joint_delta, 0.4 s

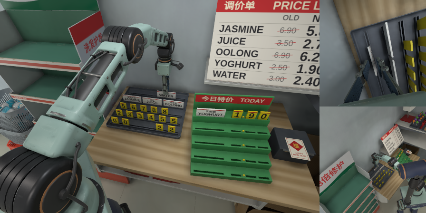R joints -38 69 1 47 -1 64 -96, 568 420 72, 1 1 -100, -72 -70 -1, 26. Torso joints 436. Base. Camera 155 -230 658, 36 64 -68, 85 -53 -5

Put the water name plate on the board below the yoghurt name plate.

R500515501496499489501474
